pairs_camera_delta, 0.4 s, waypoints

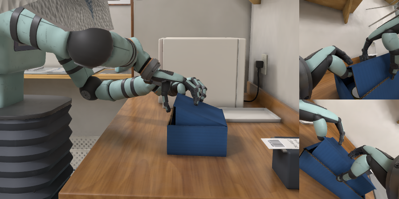R 87 15 1052, 28 95 13, 95 -26 -16, 65, tips 12 1 105, 18 79 105, 4 79 106. L 131 1 1107, 19 67 -72, -77 55 32, 18, tips 6 -21 103, 16 -47 102, 5 -55 107. Base. Camera 298, 0 -99 -17

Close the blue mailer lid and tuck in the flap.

R: position x=+0 y=+1 z=+0 rotation rx=+0.3 ry=+0.0 rz=+0.3 grip=+11 thumb thumb_x=+0 thumb_y=-5 thumb_z=+0 index index_x=+0 index_y=+4 index_z=+0 middle middle_x=+0 middle_y=+6 middle_z=-1 | L: position x=+3 y=-9 z=+26 rotation rx=+0.1 ry=+0.0 rz=+0.1 grip=+31 thumb thumb_x=+10 thumb_y=+15 thumb_z=+1 index index_x=+2 index_y=-18 index_z=+3 middle middle_x=-1 middle_y=-13 middle_z=-2 | base forward=+0 left=+0 turn_left=+0.0
